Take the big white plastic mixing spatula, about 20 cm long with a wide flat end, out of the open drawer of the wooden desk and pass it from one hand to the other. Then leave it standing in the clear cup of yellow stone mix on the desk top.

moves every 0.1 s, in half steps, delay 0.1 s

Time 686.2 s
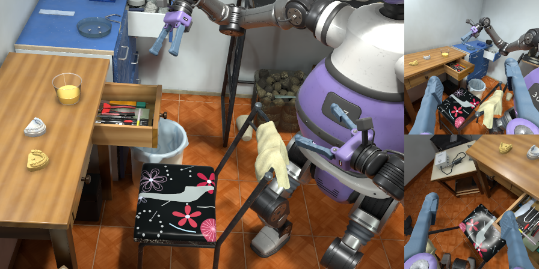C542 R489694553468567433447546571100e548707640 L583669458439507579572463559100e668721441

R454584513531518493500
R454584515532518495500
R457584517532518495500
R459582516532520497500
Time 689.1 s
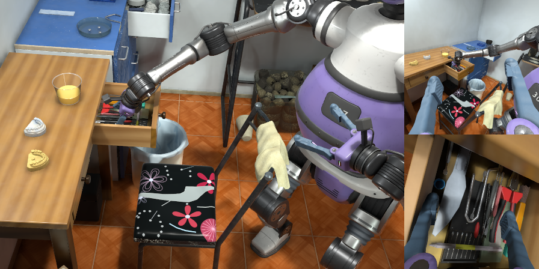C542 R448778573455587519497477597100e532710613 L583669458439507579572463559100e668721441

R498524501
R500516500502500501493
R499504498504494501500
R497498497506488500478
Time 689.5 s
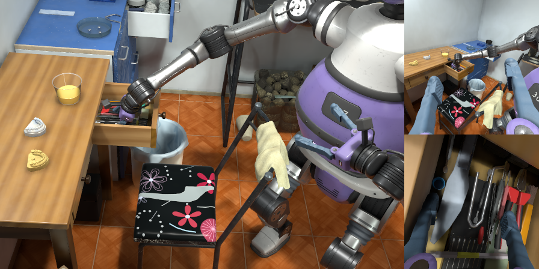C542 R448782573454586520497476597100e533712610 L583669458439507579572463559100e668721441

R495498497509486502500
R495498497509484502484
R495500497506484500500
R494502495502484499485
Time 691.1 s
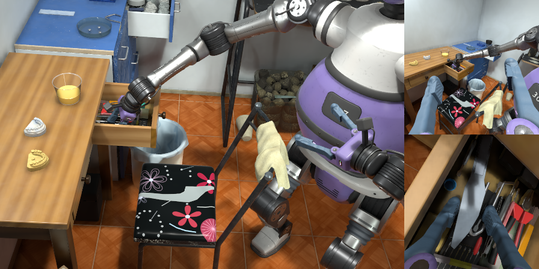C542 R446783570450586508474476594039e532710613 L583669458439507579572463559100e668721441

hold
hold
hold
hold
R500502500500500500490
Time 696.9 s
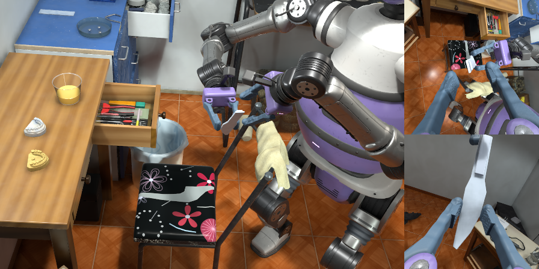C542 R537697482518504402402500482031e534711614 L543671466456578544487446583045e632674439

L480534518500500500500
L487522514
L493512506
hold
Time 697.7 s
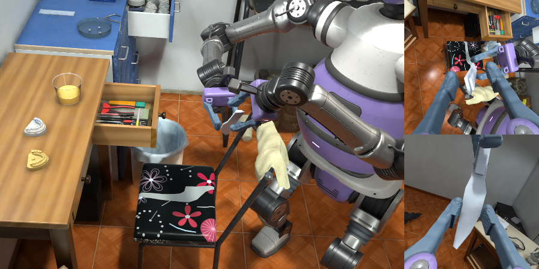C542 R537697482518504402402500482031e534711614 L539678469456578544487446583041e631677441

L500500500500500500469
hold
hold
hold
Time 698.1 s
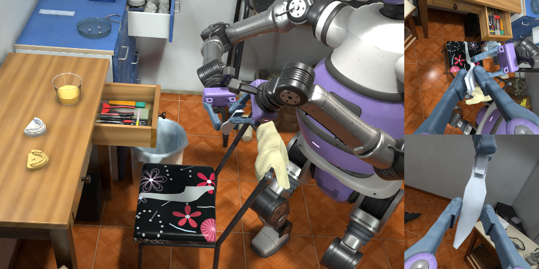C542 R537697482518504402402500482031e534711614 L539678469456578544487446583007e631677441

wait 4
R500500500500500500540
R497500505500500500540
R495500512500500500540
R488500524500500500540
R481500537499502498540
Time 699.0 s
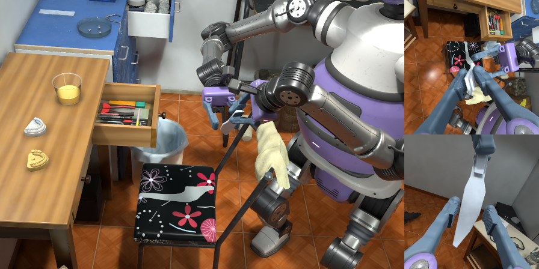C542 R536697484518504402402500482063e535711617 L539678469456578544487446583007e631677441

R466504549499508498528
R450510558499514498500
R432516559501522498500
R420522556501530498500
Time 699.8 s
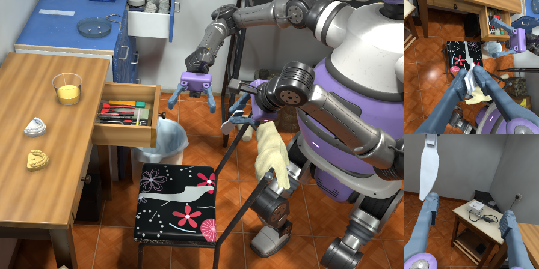C542 R509704508486506401401504515100e543702639 L539678469456578544487446583007e631677441

R417530559504536493500
R416532562504536493500
R416532564505534494500
R419532565505534494500
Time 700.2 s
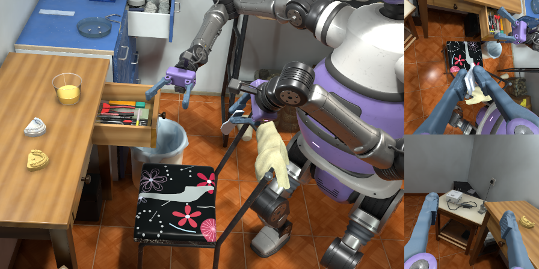C542 R493709519463509407408508537100e541690644 L539678469456578544487446583007e631677441

R421532564506536492500
R419532567508536491500
R422534568508536491500
R424534570508536491500
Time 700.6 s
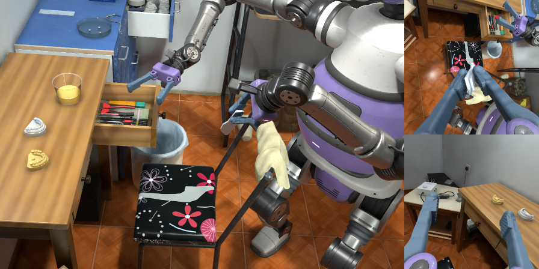C542 R473717535439516422423511563100e537675644 L539678469456578544487446583007e631677441

R425534572509534493500
R427534571510534493500
R427536573510536491500
R427536573510536491500
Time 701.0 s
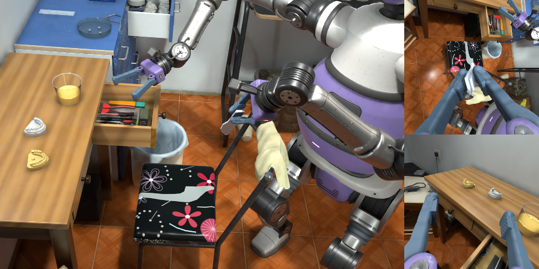C542 R456724551422525442442510581100e536674644 L539678469456578544487446583007e631677441

R430536574512534492500
R434534573512534492500
R439534572512532492500
R444532566510530493500
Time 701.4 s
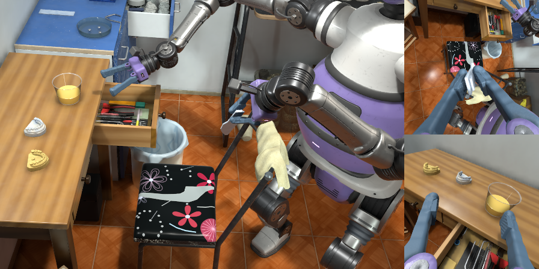C542 R443731565413533463463506593100e536679642 L539678469456578544487446583007e631677441

R456524550509524495500
R470518534507516496500
R487508518504508499500
hold
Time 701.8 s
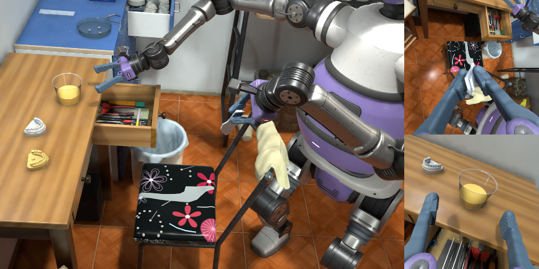C542 R433737577410539481480500598100e535685639 L539678469456578544487446583007e631677441

hold
hold
R489506497
R476512496
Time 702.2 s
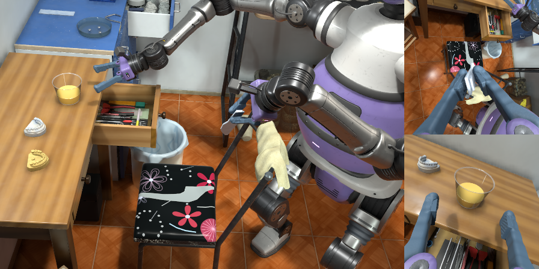C542 R432737577409539482481500598100e535685639 L539678469456578544487446583007e631677441

R460522493 L500500500
R447530488
R440534486499500498500
R438532487
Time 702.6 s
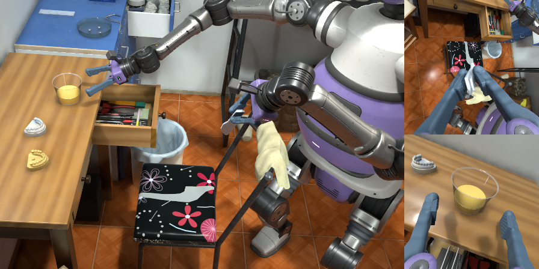C542 R424742576409539482481500598100e533694633 L539678469456578544487446583007e631677441

R442528487
R451524489
R458520491
R467516493
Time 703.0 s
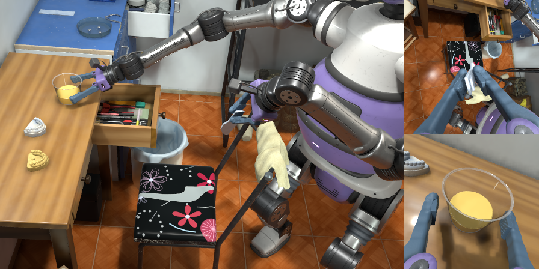C542 R411748573410539482481500598100e529701618 L539678469456578544487446583007e631677441

R480510495
R489504499
hold
hold
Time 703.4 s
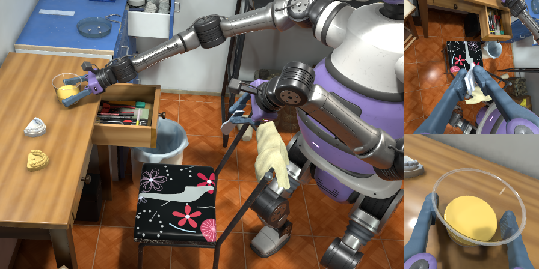C542 R406750572410539482481500598100e526702610 L539678469456578544487446583007e631677441

R500500500500500500480
hold
hold
hold
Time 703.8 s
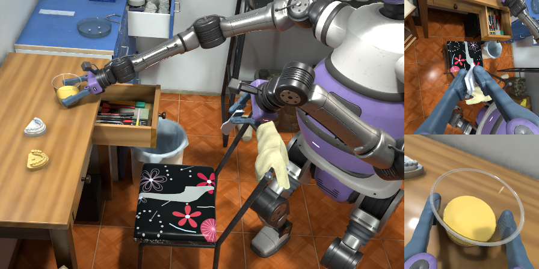C542 R406750572410539482481500598092e526702610 L539678469456578544487446583007e631677441

hold
hold
R502498499
R506492498500498500500
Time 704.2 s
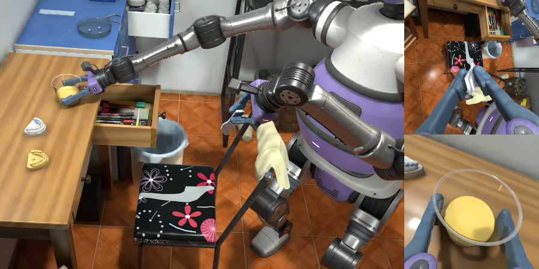C542 R406750572410539482481500598087e526702610 L539678469456578544487446583007e631677441

R509484495500496500490
R514474490500496500500
R524468483500494500500
R535464475500490500500
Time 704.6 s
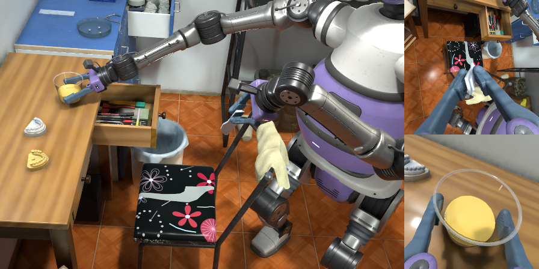C542 R409746570410539480479500598086e527701614 L539678469456578544487446583007e631677441

R544464466500488500500
R554466457500486500500
R565468450500484500500
R572472446500482500500
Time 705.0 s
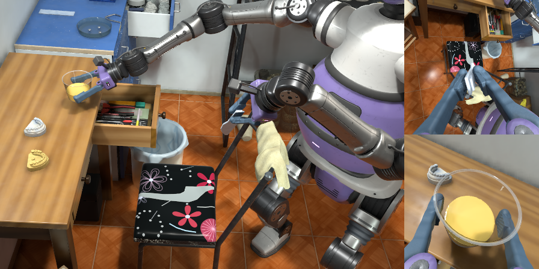C542 R419739562412539472469500595086e528695624 L539678469456578544487446583007e631677441

R577474442500482500500
R578474440500482500500
R579476442498482501500e510488522
R581476441498482501500
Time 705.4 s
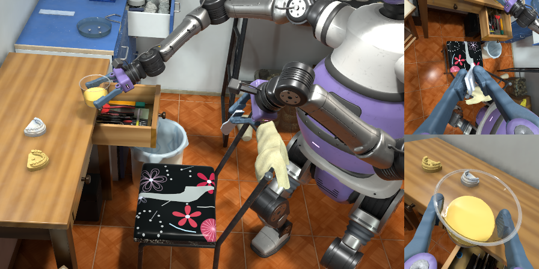C542 R439733548418539459456500590086e531689632 L539678469456578544487446583007e631677441

R583476441500484500500
R581476443500486500500
R582480445500486500500
R584480445500484500500
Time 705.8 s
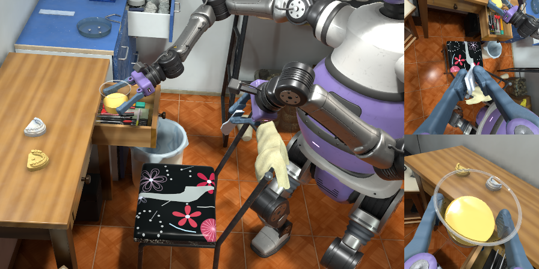C542 R455729537422539451447500585086e532688634 L539678469456578544487446583007e631677441

R584480445500486500500
R584480447500488500500
R586480446498488501500 L500498500
R586480446498488501500 L499496502500498500500
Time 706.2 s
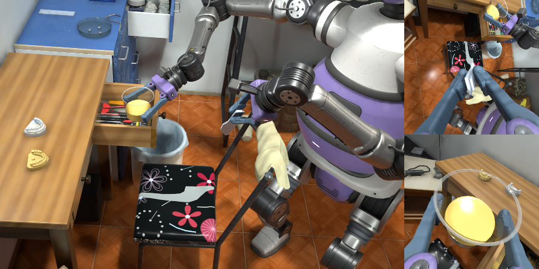C542 R476725524428539443438500578086e532689633 L539678469456578544487446583007e631676441

R589482447500488500500 L492488509500494500500
R588482450500490500500 L484478515499488498500
R586482450500492500500 L474464524498482499500
R584484453500492500500 L466454533498476499500
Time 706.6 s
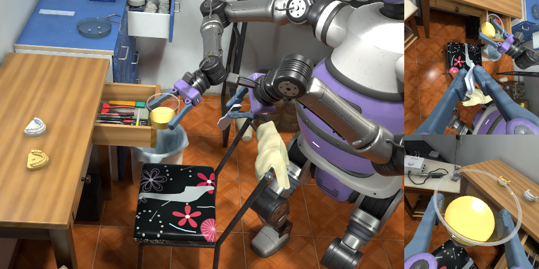C542 R495721512432539438432500574086e531697627 L535673472453579539479447582007e628672443

R574486460500492500500 L464458535499474498500
R561488466500494500500 L466470533499476498500
R547490474500496500500 L471494529502482501500
R534494482498496501500 L479518527505488503500
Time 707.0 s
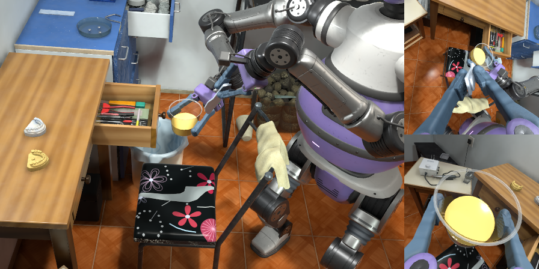C542 R509718505435539435429500571086e531704619 L528667480448580531465447577007e623666449

R518496489 L486540523507494504500
R509498495 L490550522509500504500e500550506
L492554517509502504500
L492552517507500504500
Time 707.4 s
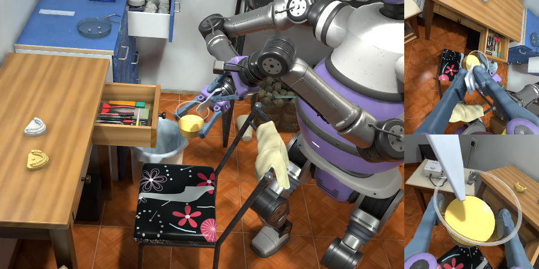C542 R512718503436539434428500570086e531706618 L525676484446577534464442573007e623672450

L494548514506500505500
L496546514507500504500
L495540512507500502500
L497534511505500503500
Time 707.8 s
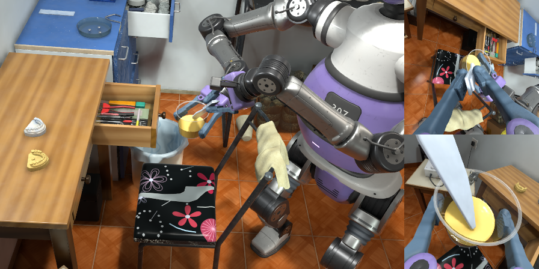C542 R512718503436539434428500570086e531706618 L524687487443573538466437570007e625683450

L498528509505500503500
L500522506
L499516504502500501500
L499510502502500501500
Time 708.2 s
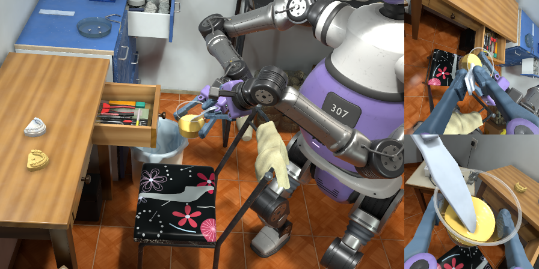C542 R512718503436539434428500570086e531706618 L523692489442571540467434568007e626688451

L501506502
L501502502
hold
hold
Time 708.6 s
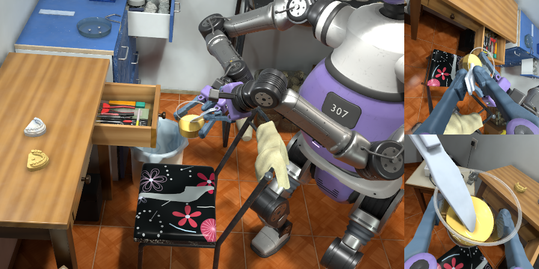C542 R512718503436539434428500570086e531706618 L523693489442570541467434568007e626688451

hold
hold
hold
hold
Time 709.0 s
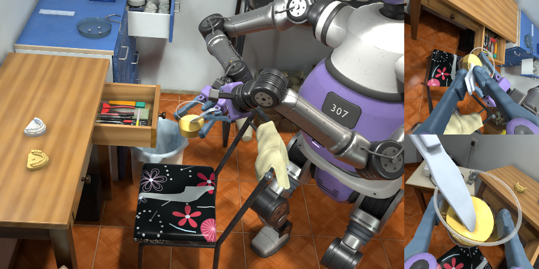C542 R512718503436539434428500570086e531706618 L523693489442570541467434568007e626688451

hold
hold
L500500500502500499540
L500500500502500499540
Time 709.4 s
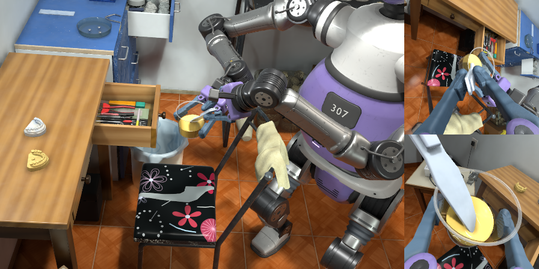C542 R512718503436539434428500570086e531706618 L523693489442570540467434568007e626688451

L500500500500502500540
L500500500500502500540
L500500500500500500533
hold
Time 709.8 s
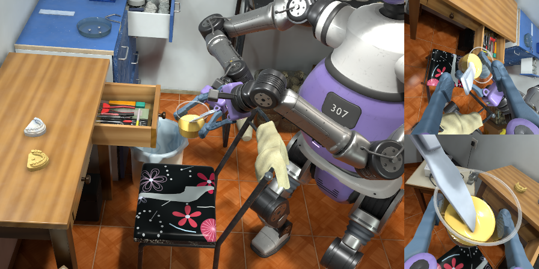C542 R512718503436539434428500570086e531706618 L523693489442570541468434567080e626688451

hold
L502498499
L505494496
L512486492
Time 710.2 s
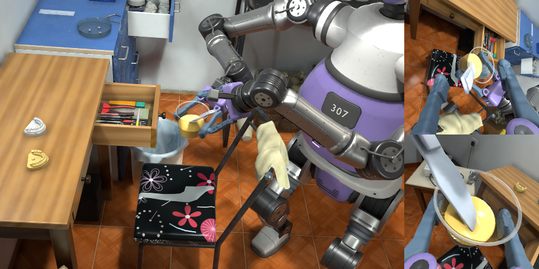C542 R512718503436539434428500570086e531706618 L523693489442570541467434567080e626688451

L521476486
L531464478
L540454474
L552450470
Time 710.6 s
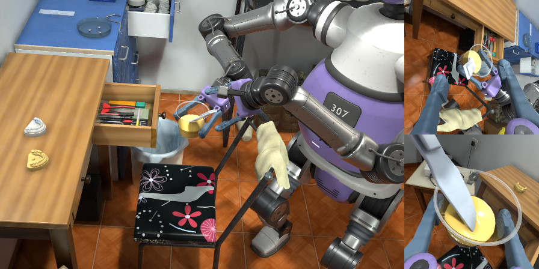C542 R512718503436539434428500570086e531706618 L530685485442570541467434567080e630686445

L560450470
L564452471
L563458473e531498470
L552468479e523500479
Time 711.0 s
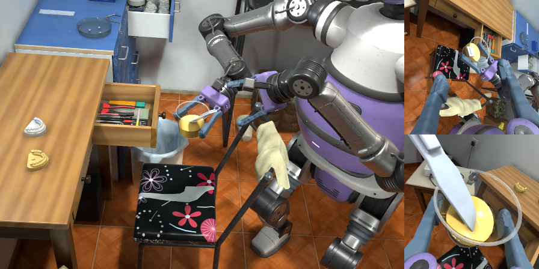C542 R512718503436539434428500570086e531706618 L544675478441570541468434567080e637685438

L535480486
L517490493
L505496496
hold
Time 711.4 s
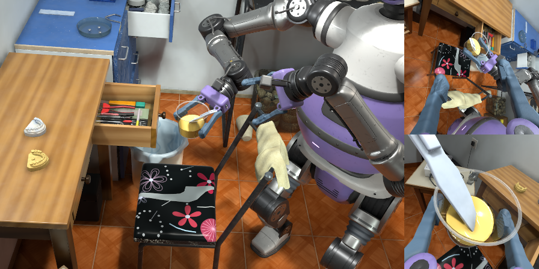C542 R512718503436539434428500570086e531706618 L549672476442570541467434567080e639685436

hold
hold
hold
hold
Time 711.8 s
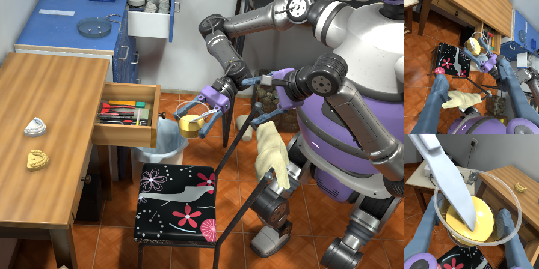C542 R512718503436539434428500570086e531706618 L549672476442570541467434567080e639685435

R495500504
R489500505
R480502510500502500500
R470504517
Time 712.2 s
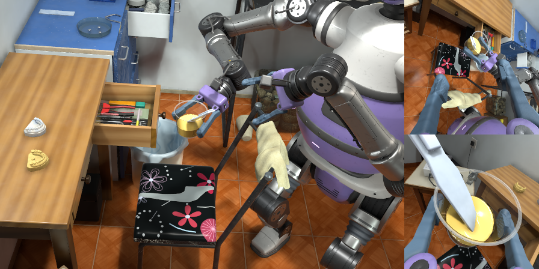C542 R510718504436539434428500570086e531705619 L548672476442570541467434567080e639685436

R457506525500504500500
R448508530499506498500
R439510534500506500500
R430512539500506500500
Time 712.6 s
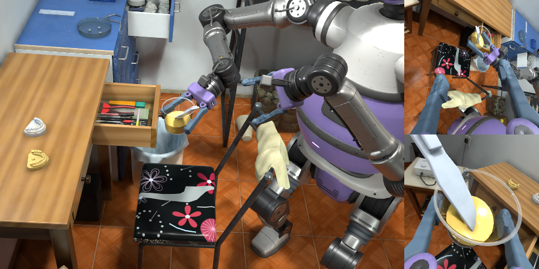C542 R498720511433539436431500573086e531698626 L548672476442570541467434567080e639685436

R423514545502508499500
R420514548500510500500
R418514549500510500500
R418514549500510500500
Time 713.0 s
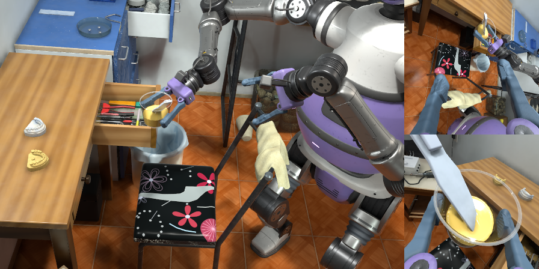C542 R481724521430539441436500577086e531690632 L549672476442570541467434567080e639685436

R420514548500510500500
R423516549500512500500
R423516551501512502500
R423516551501512502500
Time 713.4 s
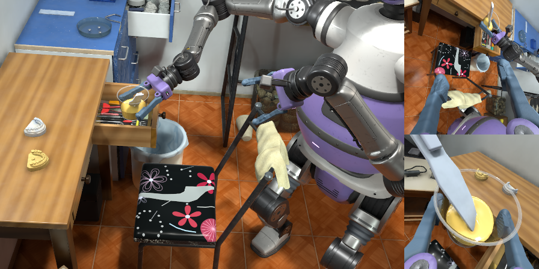C542 R465727530425539446442501581086e531687634 L548672476442570541467434567080e639685436

R421516552500512500500
R423516551500514500500
R425518551500514500500
R425518551500514500500
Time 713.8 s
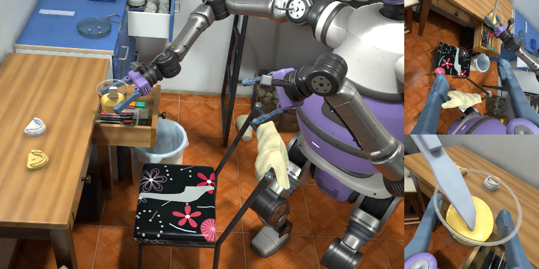C542 R448731542421539453450500586086e531687634 L548672476442570541467434567080e639685436

R426518553502516499500
R426518555502516499500
R428518554500516500500
R430520553500518500500
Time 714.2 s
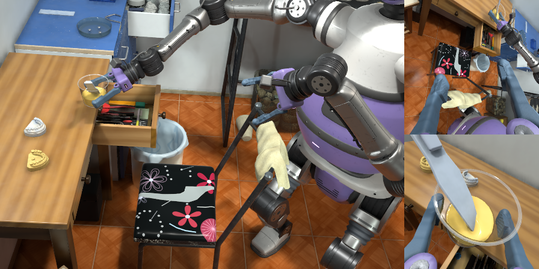C542 R431735553416539463460500591086e530690631 L548672476442570541467434567080e639685436

R432522553500518500500
R437524549500516500500
R444524543500514500500
R452524537501514502500
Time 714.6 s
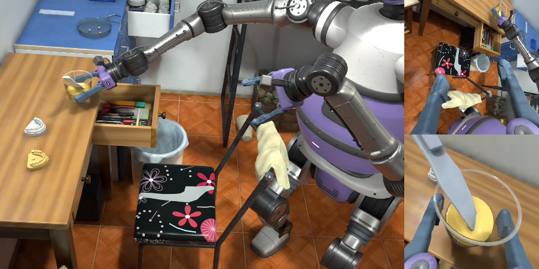C542 R416741565412540473471500596086e528695624 L548672476442570541467434567080e639685436

R460526528501512502500
R467524522500510500500
R478522517
R486518510500504500500
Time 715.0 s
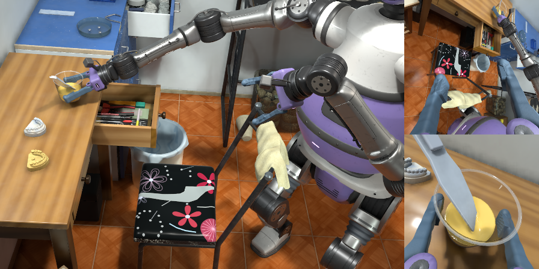C542 R408746571410539481479500598086e526699615 L548672476442570541467434567080e639685436

R493514506
R497512503500502500500
R499508502
R500504500
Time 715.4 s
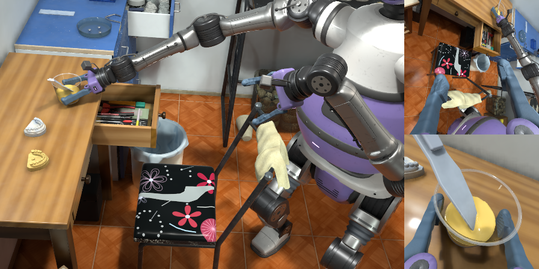C542 R406750572410539482481500598086e526701611 L548672476442570541467434567080e639685436

hold
hold
hold
hold
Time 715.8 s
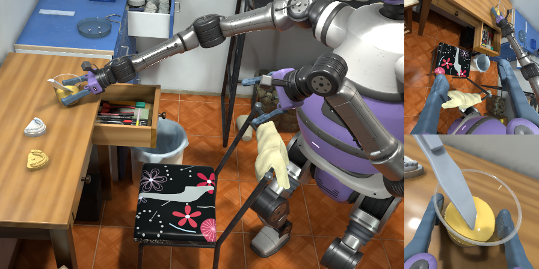C542 R406750572410539482481500598086e526702610 L548672476442570541467434567080e639685436

hold
hold
hold
hold
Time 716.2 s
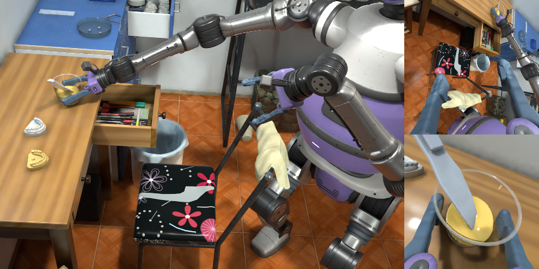C542 R406750572410539482481500598086e526702610 L548672476442570541467434567080e639685436

R500500500500500500514
R502500499
R506498500
R516492504e511502524
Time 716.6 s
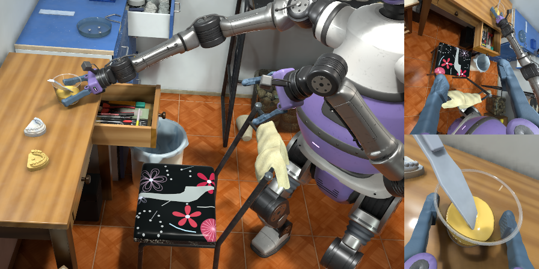C542 R406750572410539482481500598100e526702611 L549672476442570541467434567080e639685436

R529486506
R545480510
R556472513
R565462515
